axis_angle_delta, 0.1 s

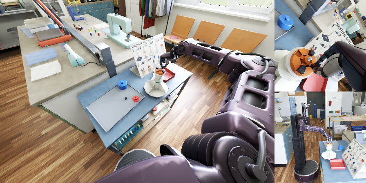R 555 -395 1031, 7 -10 -99, 93 37 3, 4, tips 13 27 105, 13 49 106, 6 38 54, -9 35 48, -18 34 44. Base. Head -22 51. Camera 121 -31 1421, 58 -23 -78, -37 -93 0

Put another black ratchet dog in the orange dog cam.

position: 0.0 0.0 -0.1; rotation: 0.12 0.07 -0.99 0.5; gripper: 0.0; thumb: 0.1 0.9 -0.3; index: 0.1 -0.9 -0.3; middle: 0.0 0.0 0.0; ring: 0.0 0.0 0.0; little: 0.0 0.0 0.0
base: 0.0 0.0 0.0
